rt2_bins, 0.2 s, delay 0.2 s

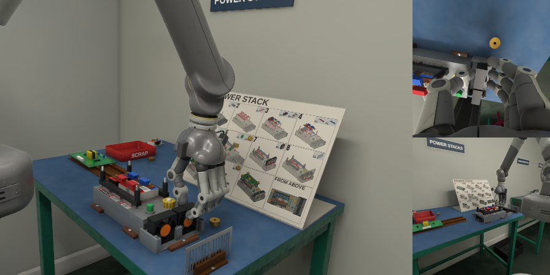R 452 -193 70, -2 9 -100, -14 -99 -8, 29, tips 0 -26 175, 30 21 176, 0 26 178, -30 25 178. Base. Camera -133 -564 391, 84 49 -24, 52 -85 6

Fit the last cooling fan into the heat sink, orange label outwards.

0 128 128 131 128 128 128 202 128 128 128 128 128 128 128 128 128 128 128 128 128 128 128
